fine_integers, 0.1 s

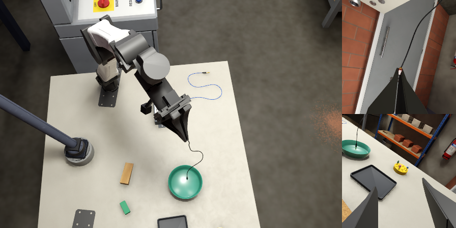R 294 -379 130, 78 60 -17, 57 -59 57, 75. L 385 -61 395, 61 -68 -41, 72 69 -6, 4. Camera 397 -360 1151, -6 43 -90, 100 9 -2
29406,-37886,12976,-19216,-14124,-20072,7500,38518,-6127,39534,7686,18847,-5759,372

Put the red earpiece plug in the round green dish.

29404,-37886,12975,-19218,-14121,-20072,7500,37754,-6806,38111,7893,19288,-5610,15
